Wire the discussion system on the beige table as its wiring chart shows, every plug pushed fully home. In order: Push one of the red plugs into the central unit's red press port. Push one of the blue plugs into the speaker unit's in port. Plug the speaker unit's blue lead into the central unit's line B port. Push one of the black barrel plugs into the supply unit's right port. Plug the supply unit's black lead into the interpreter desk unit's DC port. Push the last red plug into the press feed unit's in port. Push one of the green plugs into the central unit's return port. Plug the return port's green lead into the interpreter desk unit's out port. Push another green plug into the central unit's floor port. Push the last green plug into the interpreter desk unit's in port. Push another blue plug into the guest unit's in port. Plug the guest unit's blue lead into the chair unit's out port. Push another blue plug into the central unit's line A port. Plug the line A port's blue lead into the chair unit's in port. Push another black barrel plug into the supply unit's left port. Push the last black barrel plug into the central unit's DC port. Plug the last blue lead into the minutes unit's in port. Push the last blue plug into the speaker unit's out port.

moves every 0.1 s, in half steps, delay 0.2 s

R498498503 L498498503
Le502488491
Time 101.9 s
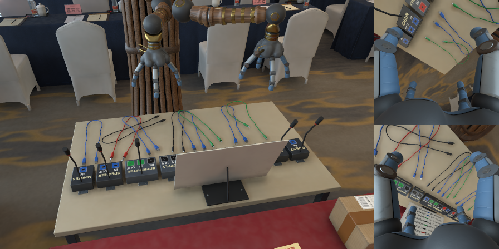C536 R463663559500600500600500507195t500390679i609500679m500609679r391500679e463597664 L591651557500600500400500493195t500610679i610500679m500390679r390500679e494587598

Le496474482
L497496500e496464476
Le496460476
Le497458475
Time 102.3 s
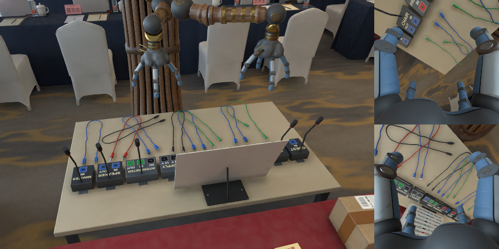C536 R463663559500600500600500507195t500390679i609500679m500609679r391500679e463597664 L591651557500600500400500493195t500610679i610500679m500390679r390500679e493584596

Le497458475
Rt500503500i498500500m500498500r502500500 L492496507e493464479
Rt500508500i492500500m500492500r508500500 L469496529e467480494
Rt500512500i488500500m500488500r512500500 L444496555e437472496
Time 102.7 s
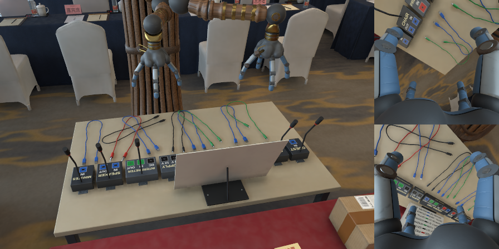C536 R463663559500600500600500507195t500391679i609500679m500609679r391500679e463597664 L590651558500600500400500494195t500610679i610500679m500390679r390500679e491573590

Rt500510500i489500500m500489500r511500500 L431496565e426452490
Rt500507500i489500500m500489500r511500500 L427496567e430456495
Rt500505500i489500500m500489500r511500500 L430498567e434474506
Rt500505500i489500500m500489500r511500500 L432498566e436490516
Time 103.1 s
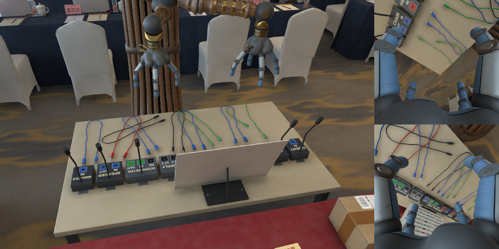C536 R463663559500600500600500507170t500405679i594500679m500594679r406500679e463597664 L577651570500600499400500494195t500610679i610500679m500390679r390500679e475566589

Rt500506500i489500500m500489500r511500500 L432500566e436500523
Rt500507500i489500500m500489500r511500500 L432500566
Rt500508500i489500500m500489500r511500500 L431498568e436520539
Rt500509500i489500500m500489500r511500500 L431498568e434524545
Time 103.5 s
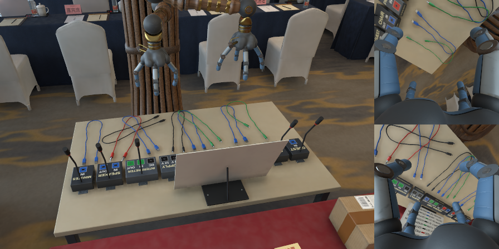C536 R463663559500600500600500507151t500411679i582500679m500582679r418500679e463597664 L564651583500600499400500494195t500610679i610500679m500390679r390500679e463564592

Rt500509500i489500500m500489500r511500500 L432498566e438512540
Rt500509500i488500500m500488500r512500500 L437498560e444500535
Rt500509500i488500500m500488500r512500500 L460498537e468498521
Rt500509500i488500500m500488500r512500500 Le492498504
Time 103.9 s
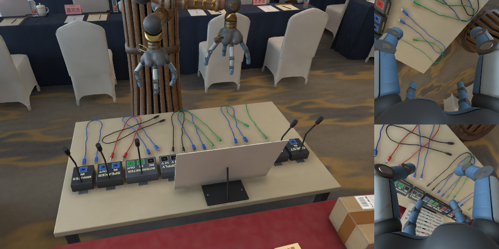C536 R463663559500600500600500507123t500424679i567500679m500567679r433500679e463597664 L548651599501600500400501493195t500610679i610500679m500390679r390500679e444567604

Rt500511500i487500500m500487500r513500500
Rt500512500i487500500m500487500r513500500
Rt500512500i487500500m500487500r513500500
Rt500513500i487500500m500487500r513500500
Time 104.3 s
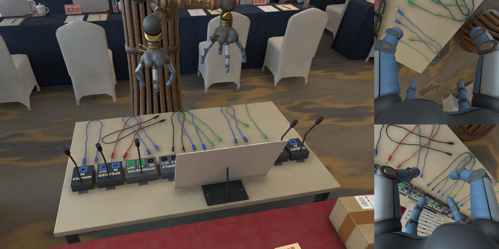C536 R463663559500600500600500507098t500435679i553500679m500553679r447500679e463597664 L547651600500600500400500493195t500610679i610500679m500390679r390500679e443567605

Rt500513499i487500499m500487499r513500499 L493496505
R493496505t500513499i486500499m500486499r514500499 L493496505
Rt500513500i493500500m500493500r507500500
Rt500511500i495500500m500495500r505500500
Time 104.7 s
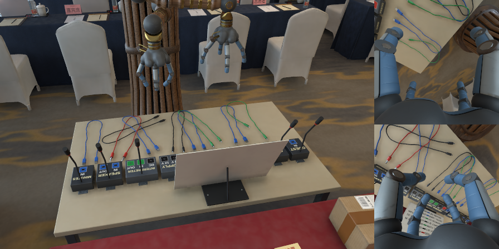C536 R463662560500600500600500507062t500454679i535500679m500535679r465500679e463597664 L546651601500600500400500493195t500610679i610500679m500390679r390500679e443567605

Rt500512500i496500500m500496500r504500500
Rt500503498i493500497m500493497r507500497
Rt500501500i499500500m500499500r501500500
Rt500504501i500500501m500500501r500500501 Li501500500r499500500
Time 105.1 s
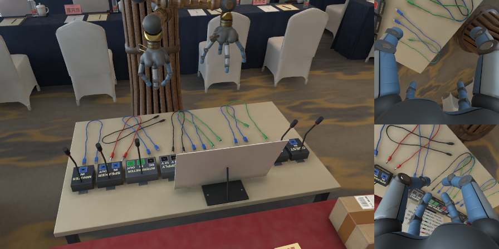C536 R463662559500600500600500507041t500468678i529500678m500529678r471500678e463597664 L546651601500600500400500493195t500610679i610500679m500390679r390500679e443567605

Rt500510497i488500495m500488495r512500495 Li508500497r492500497
Rt500519490i473500485m500473485r527500485 Li520500490r480500490
Rt500524486i466500478m500466478r534500478 Li524500487r476500487
Rt500516491i478500485m500478485r522500485 Li522500487r478500487
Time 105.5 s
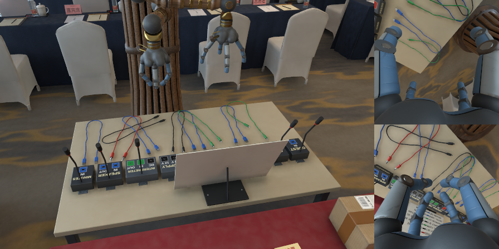C536 R463662560500600500600500507018t500478674i516500673m500516673r484500673e463597664 L546651601500600500400500493195t500610679i618500675m500390679r381500675e443567605

Rt500508496i486502491m500485490r514502491 Li515500490r485500490
Rt500508496i487501492m499486491r513501492 Li511500491r489500491
Ri488501491r512501491
Ri488500491m499487490r512500491
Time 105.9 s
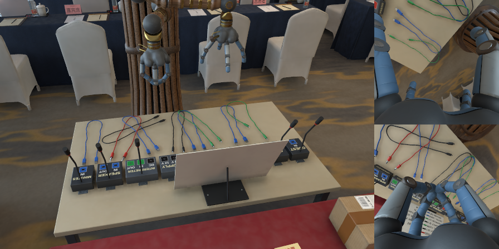C536 R463662560500600500600500507004t500486671i509498669m500510669r491498669e463597664 L546651601500600500400500493195t500610679i642500661m500390679r358500661e443567605

Rt500484508i522500510m500521510r478500510 Lt500496500m500504500
Lt500491500m500510500
Rt500487506 Lt500488500m500512500
Ri508500503r492500503 Lt500490500m500511500
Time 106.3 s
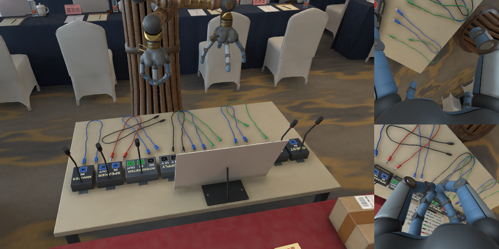C536 R463662560500600500600500507028t500474677i522498676m500523676r478498676e463597664 L546651601500600500400500493190t500605679i646500657m500395679r354500657e443567605

Ri502501501m500502501r498501501 Lt500493500m500511500
Lt500495500m500511500
Lt500495500m500511500
Ri499501500r501501500 Lt500494500m500511500
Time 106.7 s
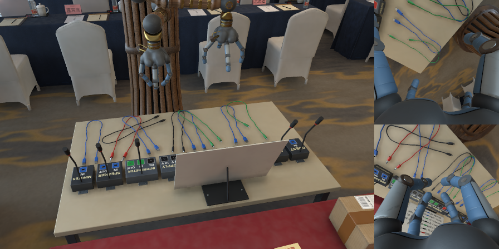C536 R463662560500600500600500507040t500471679i530499679m500530679r470499679e463597664 L546651601500600500400500493163t500593679i646500657m500410679r354500657e443567605

Rt500501500m500499499 Lt500492500m500511500
Rr501501500 Lt500492500m500511500
Rm500499500 Lt500492500m500512500
Lt500492500m500512500
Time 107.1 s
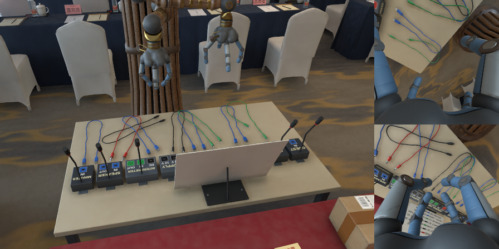C536 R463662560500600500600500507039t500471679i529500679m500530679r471500679e463597664 L546651601500600500400500493143t500585679i646500657m500422679r354500657e443567605

Lt500492500m500512500
Lt500492500m500512500
Lt500492500m500512500
Lt500489500m500512500
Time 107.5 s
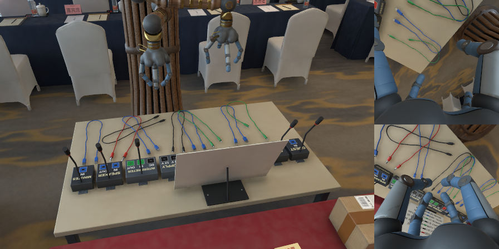C536 R463662560500600500600500507038t500471679i529500679m500529679r471500679e463597664 L546651601500600500400500493116t500574679i646500657m500438679r354500657e443567605

Lt500488500m500513499
Lt500488500m500513494
Lt500487500m500512490
Lt500487500m500511487
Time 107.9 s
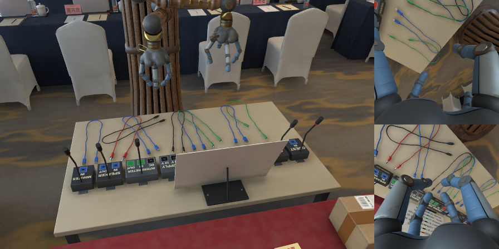C536 R463662560500600500600500507038t500471679i529500679m500529679r471500679e463597664 L546651601500600500400500493086t500559679i646500657m500454677r354500657e443567605

Lt500487495m500512490
Lt500487489m500511494
Lt500489488m500510498
Lt500489489
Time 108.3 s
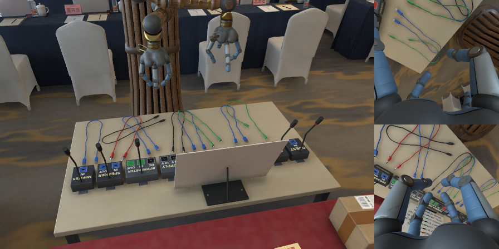C536 R463662560500600500600500507038t500471679i529500679m500529679r471500679e463597664 L546651601500600500400500493057t500544676i646500657m500468665r354500657e443567605

Lt500490494m500506500
Lt500492497m500504499
Lt500495499
Lt500496500
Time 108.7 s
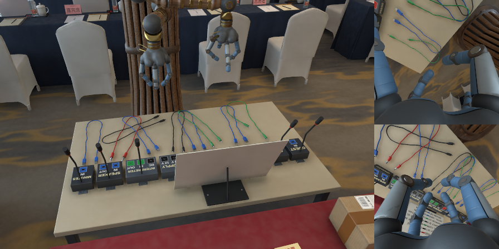C536 R463662560500600500600500507038t500471679i529500679m500529679r471500679e463597664 L546651601500600500400500493032t500528663i646500657m500477663r354500657e443567605

Lt500496500
Lt500498500
Lt500498498i499500501m500504498r501500501
Lt500499500i501500500m500501500r499500500
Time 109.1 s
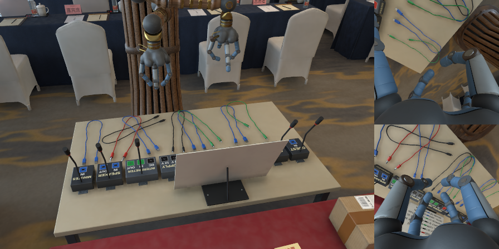C536 R463662560500600500600500507038t500471679i529500679m500529679r471500679e463597664 L546651601500600500400500493026t500524663i646500657m500478663r354500657e443567605

Lt500498499i498500502m500503499r502500502
Lt500499501i501500500m500498501r501500501
Lr499500499
hold
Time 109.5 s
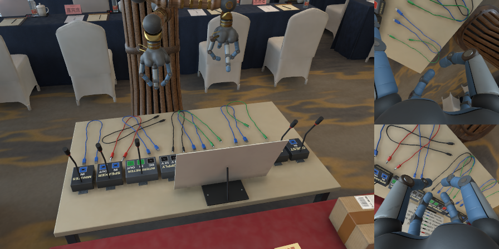C536 R463662560500600500600500507038t500471679i529500679m500529679r471500679e463597664 L546651601500600500400500493022t500522662i645500658m500480662r357500660e443567605

hold
Lr498500498
Le504478485
Le506462477
hold
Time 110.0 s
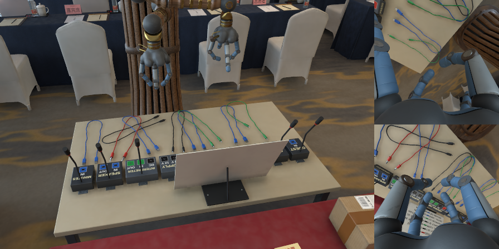C536 R463662560500600500600500507038t500471679i529500679m500529679r471500679e463597664 L546651601500600500400500493024t500522663i645500658m500478663r355500659e443567605

Lr497500497
hold
hold
B501498501
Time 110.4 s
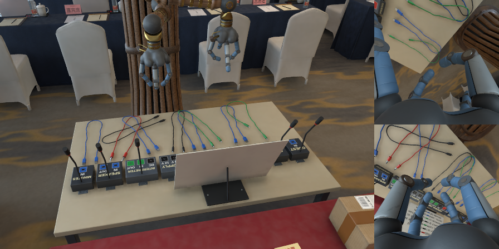C536 R463662559500600500600500507038t500471679i529500679m500529679r471500679e463597664 L546651601500600500400500493024t500522663i645500658m500478663r356500660e444562602

B504488506
L496498502 B508474513
B512461519
B515452523
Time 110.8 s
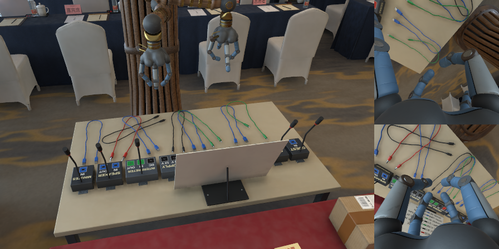C536 R462662558499600500600501509038t500472679i529500679m500529679r471500679e458597662 L544651601499600500400499491024t500522663i645500658m500478663r356500660e440562600

B517448525
B517450525
B514457522
B510468517
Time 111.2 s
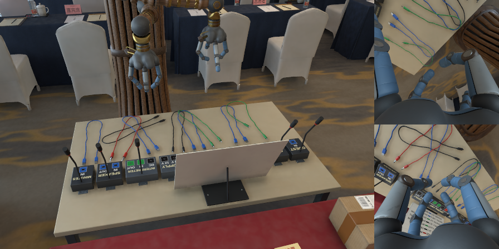C536 R448662550500600500599500516038t500472679i529500679m500529679r471500679e440597655 L527650599500600500401500484024t500522663i645500658m500478663r356500660e426562592

B506482510
hold
hold
hold
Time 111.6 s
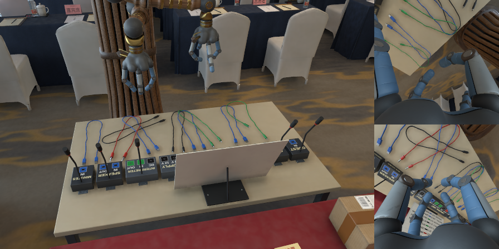C536 R445662547500600500598500519038t500472679i529500679m500529679r471500679e433597651 L522651599500600500402500481024t500522663i645500658m500478663r356500660e422562587

hold
hold
hold
hold
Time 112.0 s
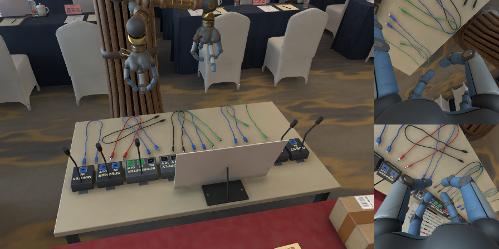C536 R446662548500600500598500519038t500472679i529500679m500529679r471500679e433597651 L524651599500600500402500481024t500522663i645500658m500478663r356500660e422562588

hold
hold
hold
hold
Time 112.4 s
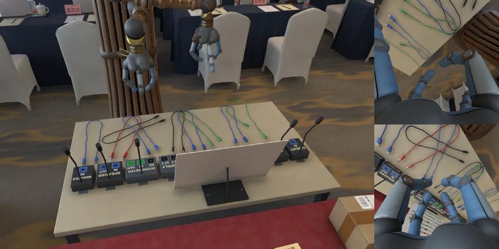C536 R446662548500600500598500519038t500472679i529500679m500529679r471500679e433597651 L523651599500600500402500481024t500522663i645500658m500478663r356500660e421562587

R496498499
R495498496
R497496495498500499500
R498494493
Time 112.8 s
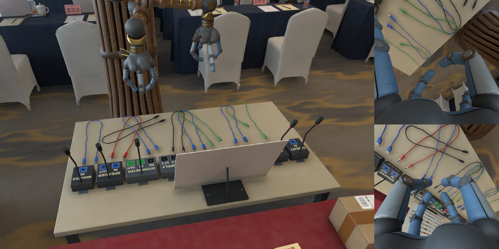C536 R446662547500600500598500519038t500472679i529500679m500529679r471500679e433597651 L523651599500600500402500481024t500522663i645500658m500478663r356500660e422562587

R497492490498500499500e494504485
R496490486497500498500e491508483
R495490483497500498500e494506482
R495488481495500496500e493504479
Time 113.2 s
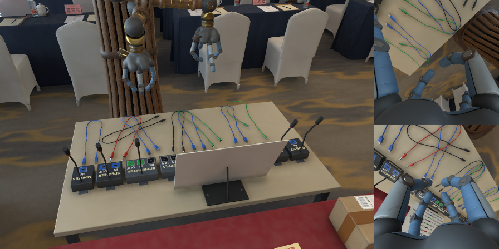C536 R446661544501600499598500519038t500472679i529500679m500529679r471500679e432598649 L524651599500600500402500481024t500522663i645500658m500478663r356500660e422562587

R497488478495500496500e492506478
R496488476495502496500e491506475
R494486475495502496500e490508474
R493484474495500496500e488508473
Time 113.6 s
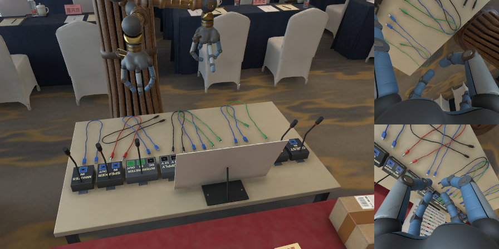C536 R445659539503600496598498519038t500472679i529500679m500529679r471500679e430599645 L523651599500600500402500481024t500522663i645500658m500478663r356500660e422562587

R493484474495498496500e485508473
R494484472494500495500e484508472
R492484471494500495500e484510472
R492484471494498495500e484510469
